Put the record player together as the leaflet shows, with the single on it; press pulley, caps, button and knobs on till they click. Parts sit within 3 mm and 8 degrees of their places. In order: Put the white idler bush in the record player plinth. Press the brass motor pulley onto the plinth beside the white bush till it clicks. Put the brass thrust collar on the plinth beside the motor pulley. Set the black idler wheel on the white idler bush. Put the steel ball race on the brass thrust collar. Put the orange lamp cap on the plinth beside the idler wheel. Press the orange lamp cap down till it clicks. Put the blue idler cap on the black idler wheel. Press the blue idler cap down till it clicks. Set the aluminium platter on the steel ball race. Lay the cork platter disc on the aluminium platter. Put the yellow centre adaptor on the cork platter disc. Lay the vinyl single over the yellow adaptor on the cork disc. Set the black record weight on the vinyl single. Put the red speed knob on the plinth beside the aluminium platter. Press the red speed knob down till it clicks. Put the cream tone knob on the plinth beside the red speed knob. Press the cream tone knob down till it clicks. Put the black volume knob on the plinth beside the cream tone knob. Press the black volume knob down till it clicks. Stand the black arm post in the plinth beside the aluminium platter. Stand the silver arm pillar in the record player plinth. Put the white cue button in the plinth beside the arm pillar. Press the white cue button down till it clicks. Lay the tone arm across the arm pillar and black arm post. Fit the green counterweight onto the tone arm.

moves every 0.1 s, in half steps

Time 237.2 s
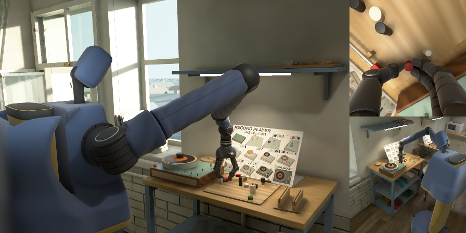C509 R564648659500600500402500482015t500480677i515518678m485517678e564512559

Rm500494500
Rt500506497i500495498m500496498
Rt500512495i500491497m500494497
R497494500t500512495
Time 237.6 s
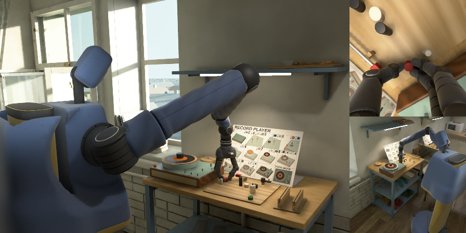C509 R563648659500600500402500482013t500481676i515517678m485515678e564512559

R497474500m500493497
R497448500
R494418501i500491497e483456489
R486400501e476444488
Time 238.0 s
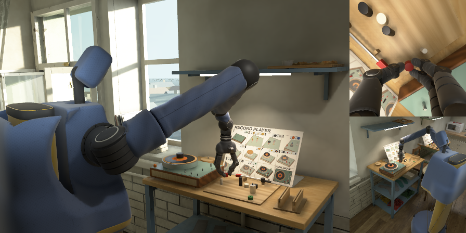C509 R563638659500600500402500482012t500482676i515517678m485515678e562506557

R462398503e472444490
R433412503t500512496i500490497m500492497e473452496
R405442506t500513495i500489496m500490496e477466507
R388470508t500514495i500488496
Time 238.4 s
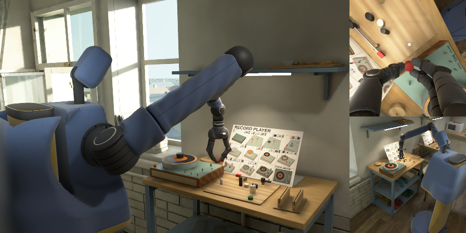C509 R551620659500600500402501482011t500482676i515517678m485515678e556495555

R380490508
R377496509
R376500507e481498536
R380504506e479498539
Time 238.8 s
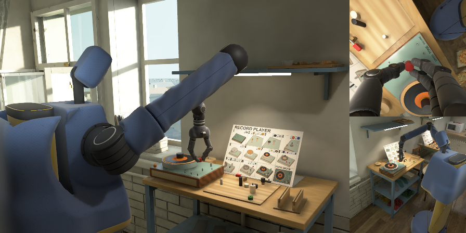C509 R526620661501600500402501482011t500483676i515517678m485515678e552493561

R390518506e483508543
R407534504
R441542503
R473542501
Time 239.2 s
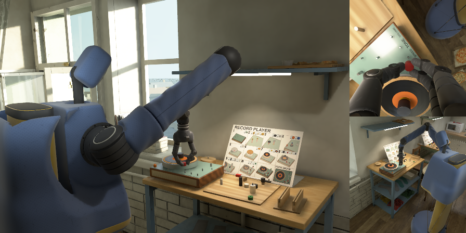C509 R507626661501600500402501482011t500483676i515517678m485515678e549496570

R490526500
R496508499
hold
hold
